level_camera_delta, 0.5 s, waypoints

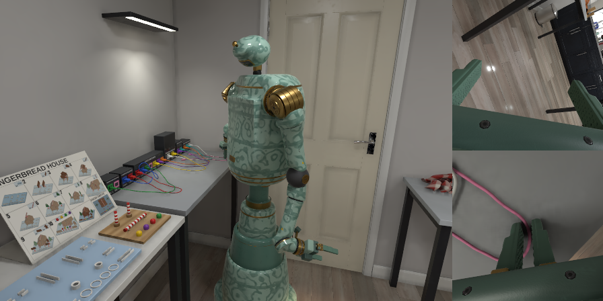R 5 563 1926, -11 98 17, 85 0 52, 13. L 439 746 1052, 95 32 5, 28 -72 -64, 110. Base. Camera 1437, 0 26 97, 100 -1 0

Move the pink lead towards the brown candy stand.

R496488500501499501487 L500500500 B500500500
